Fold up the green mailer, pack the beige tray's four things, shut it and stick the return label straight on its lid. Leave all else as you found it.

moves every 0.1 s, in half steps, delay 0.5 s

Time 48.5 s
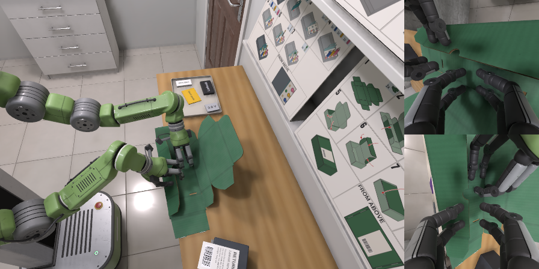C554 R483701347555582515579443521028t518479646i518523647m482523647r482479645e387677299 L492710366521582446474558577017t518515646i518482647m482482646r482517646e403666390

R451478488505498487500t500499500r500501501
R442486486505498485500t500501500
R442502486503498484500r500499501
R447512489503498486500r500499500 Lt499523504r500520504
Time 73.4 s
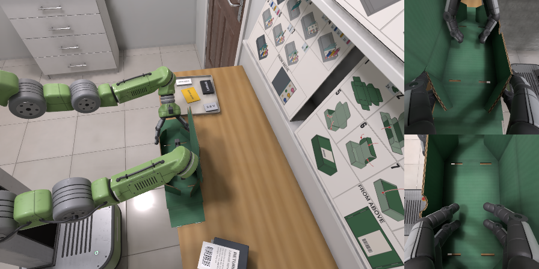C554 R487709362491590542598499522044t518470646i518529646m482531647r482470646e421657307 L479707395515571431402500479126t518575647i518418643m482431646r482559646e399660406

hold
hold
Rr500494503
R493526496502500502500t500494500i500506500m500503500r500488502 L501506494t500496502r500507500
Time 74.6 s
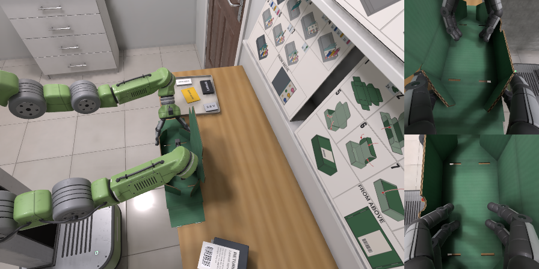C554 R487709362492590543598499520067t518458647i518540647m482537647r482468646e420657307 L478709395516570431402500478126t518572648i518415642m482433647r482562646e399660406

R513452407508500502500i500497500m500504499r500494497 Lt501484503i500506503r500495501
R522486392507500504500m500500499r500507500 Lt501487503m500503501r500496501
R528510383505500503500m500497500r500516502e517498446 Lt501489503m500505501r500497501
R528536393505500503500m500496500r500516502e520512451 Lt501492504i501505503r500498501e500504498
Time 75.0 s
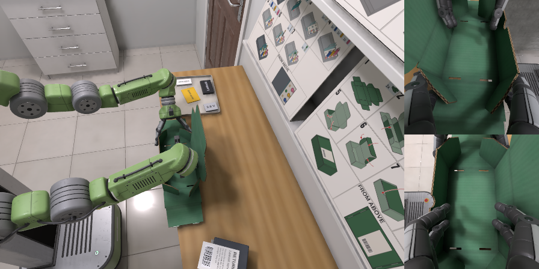C554 R486700359491589544598500520080t518454646i518550646m482550647r482446648e420655306 L479710395515570430402501479126t518575647i518416642m482433647r482563646e399660406

R523566419505500503500m500495500
R513578454506500501500m500494501r500506501
R502574490504500501500m500495501
R498552508
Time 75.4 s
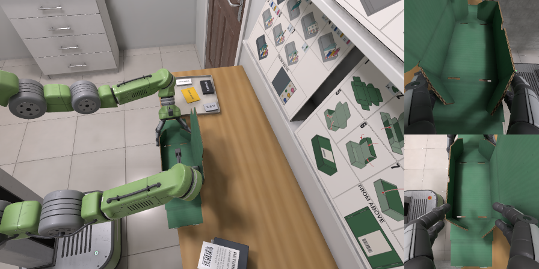C554 R489691339491587549598499520077t518454646i518547646m482554646r482440645e420651296 L479710394515570431402501479126t519568648i518417643m482432647r482561646e399661406

R498524508
hold
hold
hold
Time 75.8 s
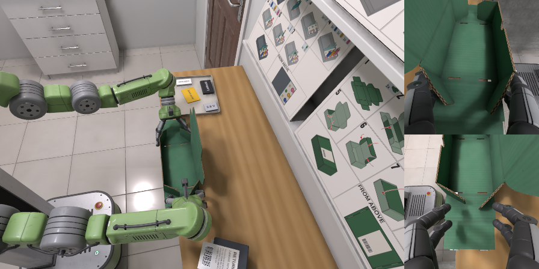C554 R494704324489584553598500520077t518454647i518547646m482549646r482453646e423655288 L479710394515570431402501479126t519570649i518417643m482432646r482562646e399660406

hold
hold
R498500498
hold
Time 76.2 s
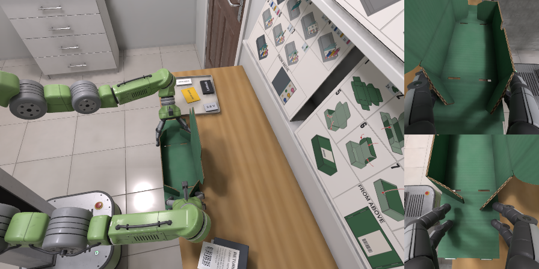C554 R493709326489584553598500520077t518454646i518547646m482546647r482454647e423658288 L479710394515570430402501479126t519569649i518417643m482432646r482561646e399660406

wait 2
Lt500510496
Lt500515493
Lt500518490
L495512497t500512493m500503501r500496501
Lt500502498r500495501
Lt500492505
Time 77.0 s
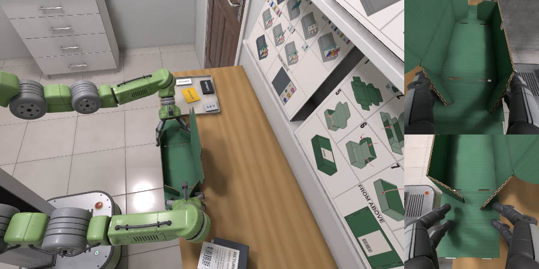C554 R493709326489584553598500520077t518454646i518547646m482546647r482454647e423658288 L479710394515570430402501479126t519569649i518417643m482432646r482561646e399660406

hold
hold
Lt500489505
Lt500485506
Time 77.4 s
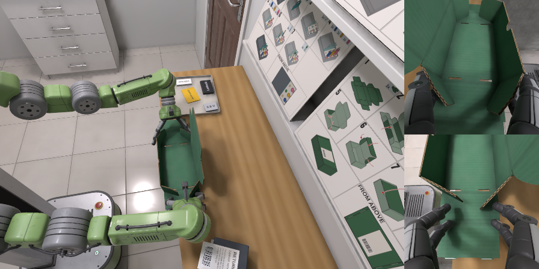C554 R493709325489584553598500520077t518454646i518547646m482546647r482454647e423658288 L479710394516570431402501478126t519587640i518418644m482433647r482563645e399661406

Lt500482507
Lt500485505
Lt500492503
Lt500498501m500505501r500498501
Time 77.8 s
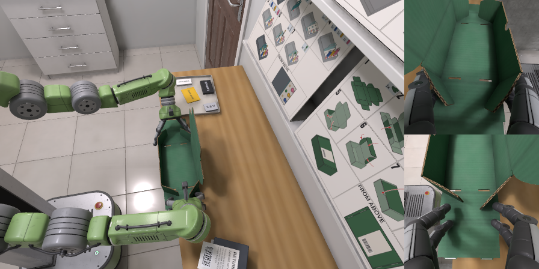C554 R493709325489584553598500520077t518454646i518547646m482546647r482454647e423658288 L479710394516570431402501479126t519581644i518418644m482433647r482562645e399661406

hold
R495500505500502500500
R489500512500506500500
R487500522
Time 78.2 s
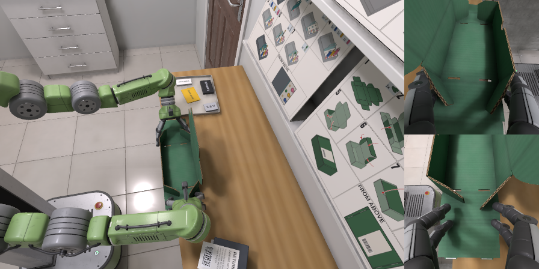C554 R493709326489584553598500520077t518454646i518547646m482546647r482454647e423658288 L479710394515570431402500479126t519569649i518418644m482432646r482561646e399661406

R490500531
R491500535 Lt500504498
R493500533 Lt500507496
R493500535i500499501 Lt500510495i500504502
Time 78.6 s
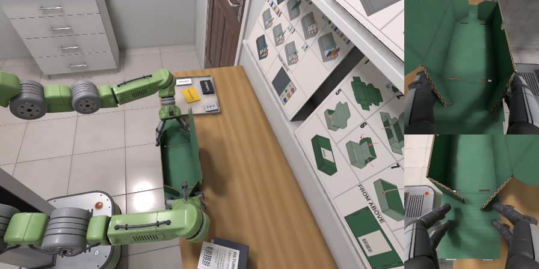C554 R493709326490584553598500518077t518454646i518547646m482546647r482454647e422658288 L479710394515570431402500479126t519572648i518418644m482432646r482562646e399660406

R492500537 Lt501508496i500505503m500504501
R494500529 Lt500501500r500496501
Rt501500500 Lt500493503m500503501
Ri500502500 Lt500486506
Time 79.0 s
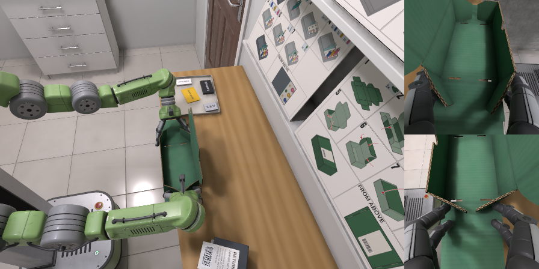C554 R491709332491584553599500517077t518454646i518546646m482546647r482454647e420660290 L479710394515570431402500479126t519574647i518418644m482433646r482562646e399660406

Rt501499500
Ri500503500 Lt500497502
Rt500497501m500499500
Ri500504500 Lt500502500
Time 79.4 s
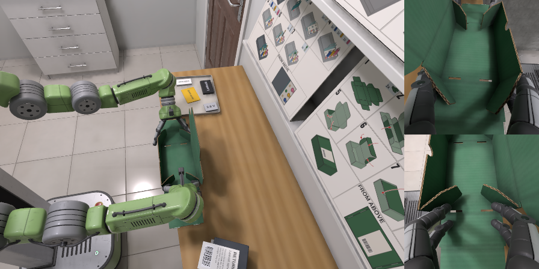C554 R490709338491584553599500517074t518455646i518544647m482546647r482454647e419660293 L479710394516571431402501478126t519583643i518418644m482433646r482563646e399661406

R497500516
R496500532t500497500i500504499r500499500 Lt499498501
R496500540i500504499
R500500539
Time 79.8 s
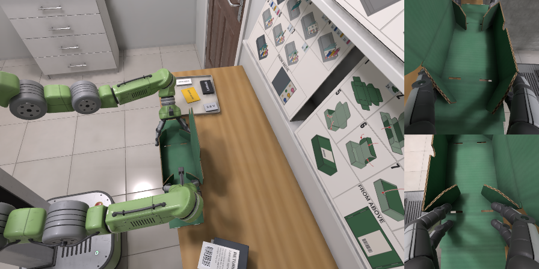C554 R490709338491584553599500517073t519456646i518544647m482546647r482454647e419660293 L479710394516570431402500478126t519575647i518418644m482433646r482563646e399661406

R506500530t500498499i500505499
R508498520
R500500510i500507500
R487498502i500508500r500501500
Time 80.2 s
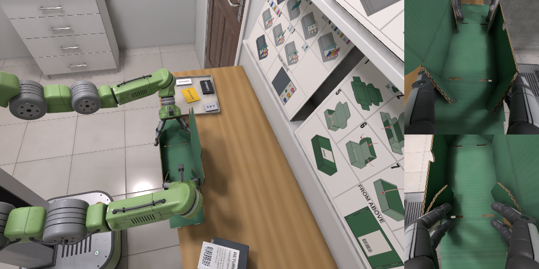C554 R490709341491584554599500516074t519454647i518544647m482546647r482454647e419660294 L479710394516570431402500478126t519578646i518418644m482433646r482563646e399661406

R478498498i500509500
R474500497r500499499 Lt501497501
R487500485t500499500 Lt502494502i500506503
R507500467r500496500 Lt503490503m500504501r500497501
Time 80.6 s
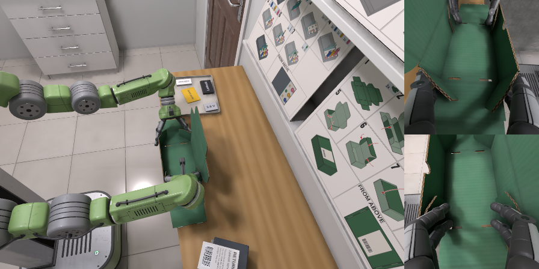C554 R490709347491584553599500517074t519453646i518543646m482546647r482454647e421659297 L479710395517570431403500477126t518578646i518415643m482433646r482562646e398661406

R518502451r500495500 Lt504487504i500504502
R521500445i500503499r500498500 Lt504488504i501503502
R518500442 Li501502501m500504501
R513500444m500501500r500501500 Lt500496502i501502501r500497501
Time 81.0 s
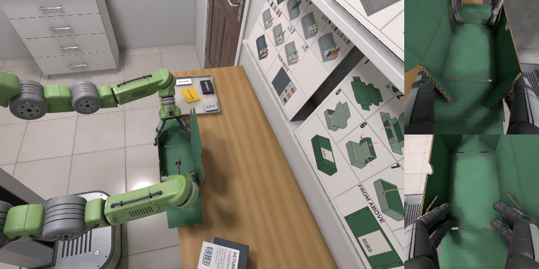C554 R486709347491584554599500517078t519454646i518548647m482546647r482457647e417661297 L479710395515570431402501479126t518580645i518417644m482433646r482562646e399661406

R506500460t500501500i500498500
R501500484i500496500 Lt495509497i500503502
R498500498500500500500 Lt494510496i500504502
Lt493509496i500505503
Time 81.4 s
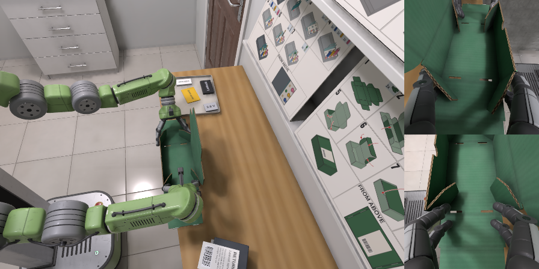C554 R490709336491584553599500517080t519453646i518549647m482546647r482453646e419660293 L479710395516570431402501478126t522570648i518418645m482433646r482563646e399661406

Re506506501 Lt495503498
Lt499497501i500503501m500503501r500496501
Lt505492504i500502501
hold
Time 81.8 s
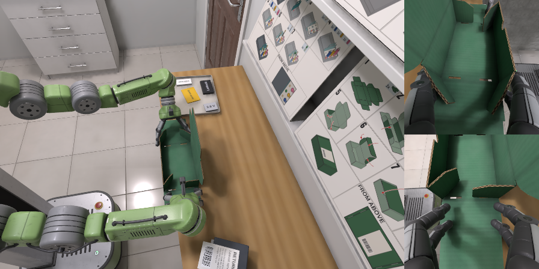C554 R491709330491584554599500517079t519454646i518548646m482546647r482454646e420659290 L479710394516570431402500478126t519575647i518417644m482433646r482562646e399660406

Lt504498501
Lt504499501i500505503
Lt504499500i500506503
Rm500499500 Lt504498500i500507503
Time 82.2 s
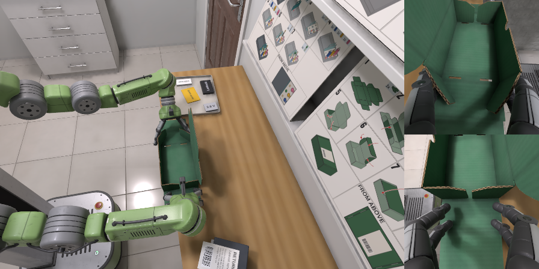C554 R491709330491584554599500517077t519454646i518547646m482546647r482454646e420659290 L479710394516571431402500478126t514580644i518420645m482433646r482563646e399661406

Li500505502
Lt499498501i500504502
Lt496498501m500502500r500495501
R494490489500502500500t500504500i500495500m500495500r500505500
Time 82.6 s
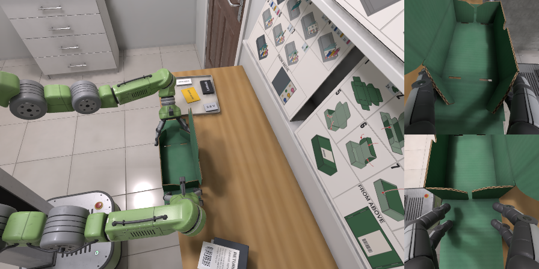C554 R491709330491584554599500517077t519454646i518547646m482546647r482454646e420659290 L479710394516571431402500479126t519577646i518419645m482433646r482562646e399661406

R485470464500510502500t500505500i500494500
R473460441501522506500t500505500m500495500r500505500
R462470435502542513500t500505500i500495500m500495500r500505500e443516470
R453486439503558517500t500505500i500492500m500492500r500508500e426528475 Le500508498
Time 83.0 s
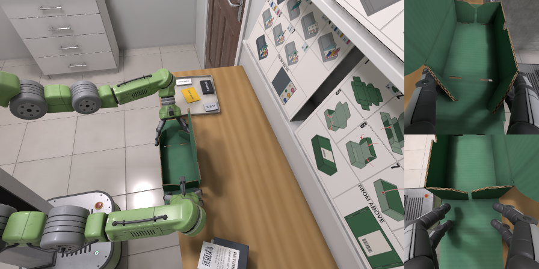C554 R491709330491584554599500517077t519454646i518547646m482546646r482454646e420659290 L479710395516570431402501478126t522576646i518421646m482434647r482563646e399661406

R441498449506564520500t500501500i500499500m500499500r500501500e410532482
R433508458508566522500t500506499i500491499m500491499r500509499e400532488
R431520468510566522500t500500501i500501500m500501500r500499500 Lt501501500
R436536475512564521500t500500501 Lt502502500
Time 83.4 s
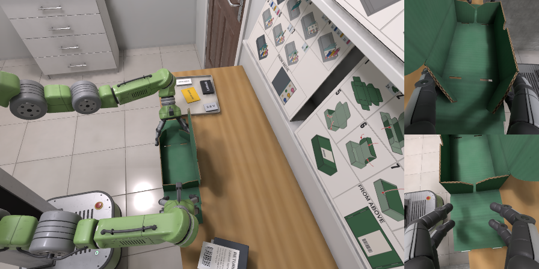C554 R488703321495584555600503505067t519459646i518542646m482541646r482459646e415660286 L479710395516570431402501478126t518575647i518421646m482434646r482563645e399661406

R452554486516562520500t500498501 Lt502498501
R470566496515552517500 Lt502494503
R484562501508530510500 Lt501493503
R491546502504512503500m500501500 Lt500494502
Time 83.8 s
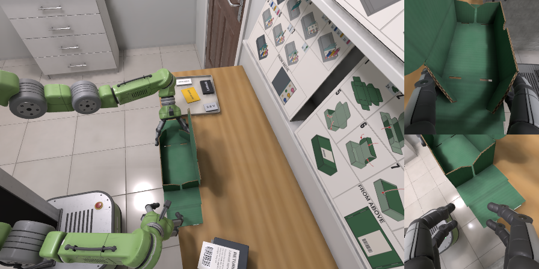C554 R477703312509582557592515464059t519462646i518537646m482537646r482463646e396666282 L479710395516570431402500478126t518575647i518421646m482433646r482563645e399661406

R496522501
hold
hold
hold
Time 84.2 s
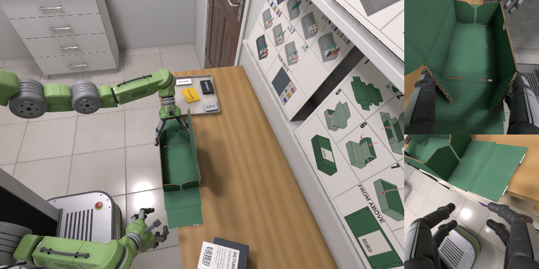C554 R467715308524578558562533429060t519462647i518538646m482537646r482463646e377673283 L479710395516570431402500478126t520575647i518420646m482433646r482562645e399660406

R500500500
R504500503
R515498507
R524496511
R524496511
R517492506500498500500
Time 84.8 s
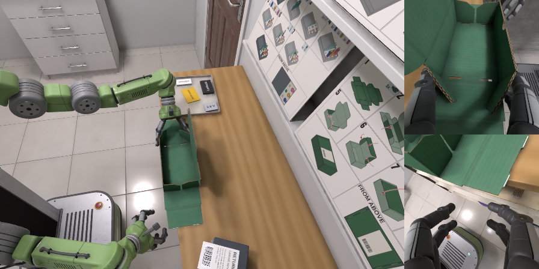C554 R466719309525578558560534428060t519462647i518538646m482538646r482463646e374674284 L479710395516570431402500478126t520573648i518420646m482433646r482562645e399660406

R506474499501494496500
R499458494500486488500
R496454491501472476500
R497456493500458467500
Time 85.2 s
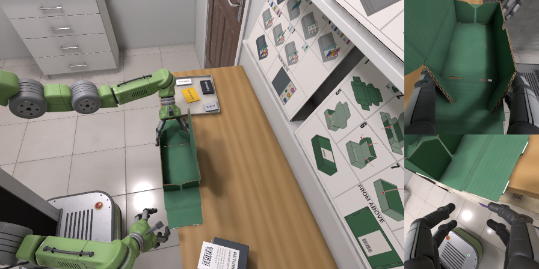C554 R469719310525578558560534428060t519462647i518538646m482538646r482463646e377674283 L479710395516570431402500478126t520573648i518420646m482433646r482562645e399660406

R508454500500450461500
R521454508499448457500
R527458518495448456500i500500501
R529460526490450459500
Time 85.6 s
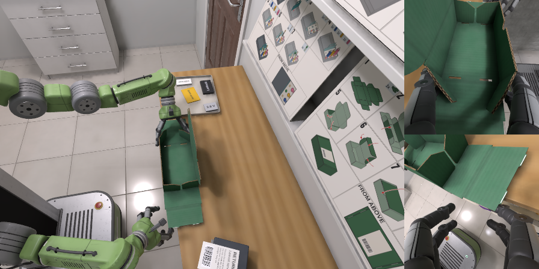C554 R471714310525577559565532431060t519462647i518538646m482538646r482463646e379673283 L479710394516570431402500478126t520573648i518420646m482433646r482562645e399661406

R530460533485452462500
R525462536483452464500
R514464540481454463500
R508472540481454463500
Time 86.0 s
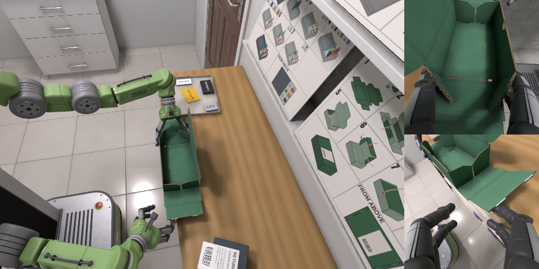C554 R472705310524571566588513454060t519462647i518538646m482538646r482462646e383672282 L479710395516570431402500478126t520573648i518420646m482433646r482562645e399660406

R507480536479452461500
R510488533484450458500e526506511 Le500502498
R509494535492446458500
R509500536499444457500e513504505 Le498512498
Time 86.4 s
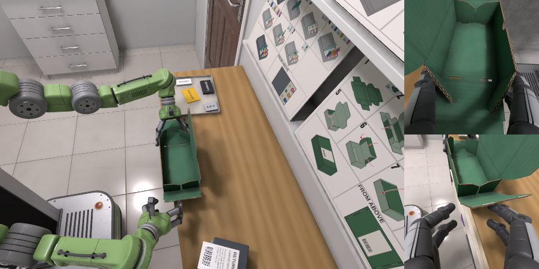C554 R478697316520570569598482490060t519462647i518538647m482538646r482462646e393670282 L479710394516570431402500478126t520573648i518420646m482433646r482562645e399661406

R511504535501444455500
R512508533501444453500i500501499
R513510535501444453500
R513516537501444455500
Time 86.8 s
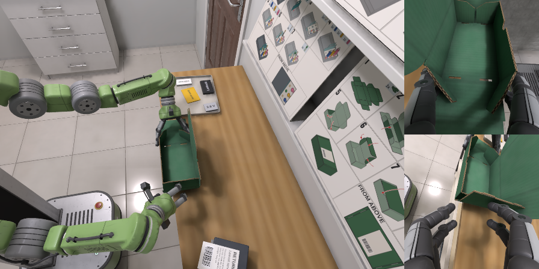C554 R481692325517575564582453533060t519462647i518538647m482538646r482462646e398669285 L479710394516570431402501478126t520573648i518420646m482433646r482562645e399660406

R512522543501444455500
R510528541498452461500
R503530525490474478500
R498526510487494491500i500501501
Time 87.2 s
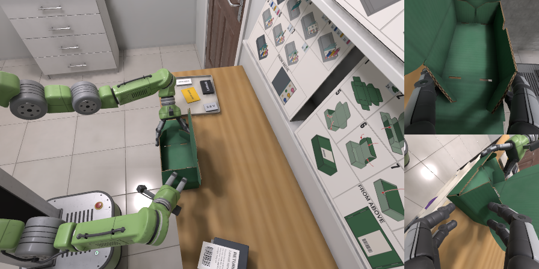C554 R484692333512570570542432560059t519462647i518538647m482538646r482462646e402670286 L479710394516570431402500478126t520573648i518420646m482433646r482562645e399661406

Rt500500499
R498506502i500498501
hold
hold
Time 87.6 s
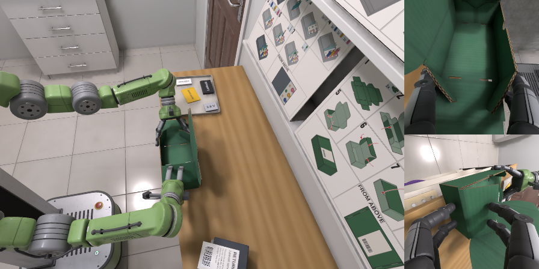C554 R486696340506567574498426567060t519462647i518538646m482538646r482462646e408671289 L479710394516570431402500478126t520573648i518420646m482433646r482562645e399661406

Ri500498500
Ri500497500 Lt500508496
Lt500518491
Lt500521488
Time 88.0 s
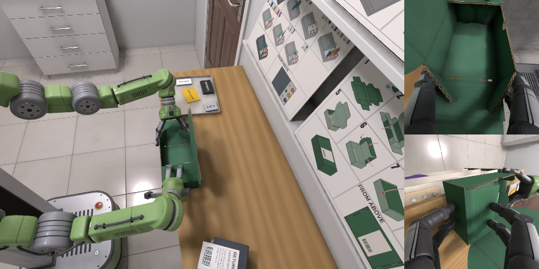C554 R486699342505571571488430571062t519462646i518540647m482538646r482462646e408672290 L479710394516570431402500478126t520573648i518420645m482433646r482562645e399661406

Rt500500501i500496500 Lt500512492
Lt500498501
Lt500492505
Ri500496500 Lt500492505
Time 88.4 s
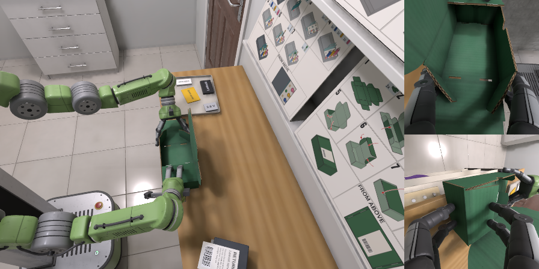C554 R486700342505571571488430571062t519462646i518540647m482538646r482462646e408672290 L479710394516570431402500478126t520573648i518420645m482433646r482562645e399661406

Rt500501500
Ri500495500
hold
Ri500495499
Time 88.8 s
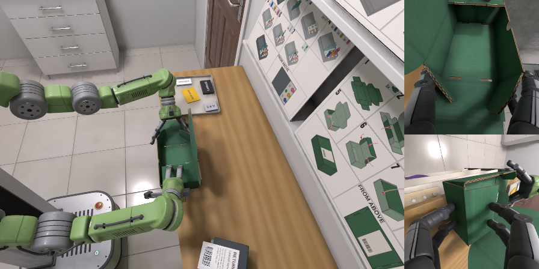C554 R486700342506571570488430571062t519461647i518539647m482538646r482462646e408672290 L479710394516571431402500478126t520592637i518420646m482433646r482563645e399661406

Ri500495499
hold
Lt498491504
Rt499502499 Lt496486506
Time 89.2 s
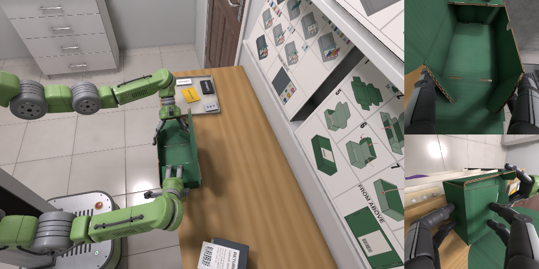C554 R486700342506571570488430571062t519461647i518539647m482538646r482462646e408672290 L479710394516571431402500478126t520584642i518420646m482433646r482563645e399661406

Lt495483506
Lt496486505
Lt499493502
Rt500501500 Lt502502500
